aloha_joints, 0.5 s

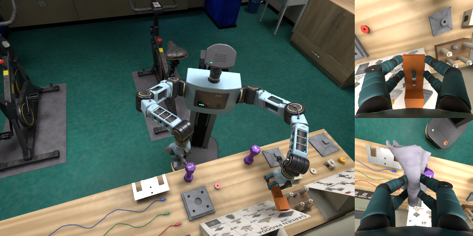R joints 112 31 -91 80 -73 104 103, 513 -142 283, 0 0 -100, -60 80 0, 7, tips 17 -11 130, 19 11 130, -19 9 131, -19 -13 131. L joints 119 42 -118 64 -68 92 116, 571 334 222, 0 -1 -100, -15 99 -1, 38, tips 19 27 130, 19 -28 131, -19 -27 131, -19 28 131. Torso joints 640. Base. Camera 1012 -139 1206, -62 -4 -78, -11 99 4
[2.069, 0.734, -2.051, 1.124, -1.183, 1.607, 2.028, 0.34, 0.019, 0.027, 0.130, 0.019, -0.028, 0.131, -0.019, -0.027, 0.131, -0.019, 0.028, 0.131, 1.962, 0.542, -1.583, 1.388, -1.274, 1.813, 1.802, 0.06, 0.017, -0.011, 0.130, 0.019, 0.011, 0.130, -0.019, 0.009, 0.131, -0.019, -0.013, 0.131, 0.640, 0.000, 0.000, 0.000]

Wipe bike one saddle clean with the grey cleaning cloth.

[2.075, 0.739, -2.051, 1.135, -1.187, 1.604, 2.034, 0.21, 0.019, 0.008, 0.124, 0.019, 0.006, 0.116, -0.019, 0.006, 0.116, -0.019, -0.006, 0.117, 1.962, 0.545, -1.583, 1.392, -1.275, 1.811, 1.808, 0.00, 0.019, 0.011, 0.117, 0.019, -0.023, 0.108, -0.019, -0.025, 0.108, -0.019, 0.021, 0.108, 0.640, 0.004, -0.005, -0.086]
